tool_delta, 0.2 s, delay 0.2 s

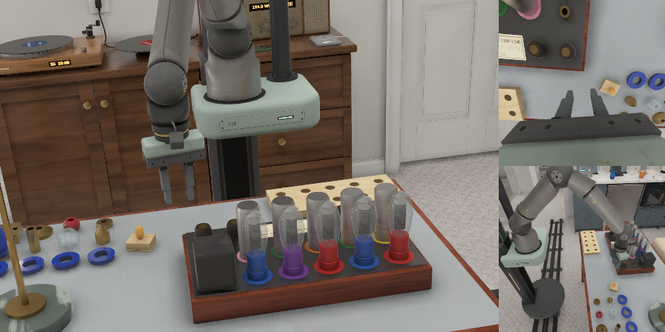R -174 562 1188, 0 100 0, -95 0 -31, 32. Base. Camera 675, -3 39 92, 100 7 0

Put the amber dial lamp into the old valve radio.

R469575521500500489500 B500500500
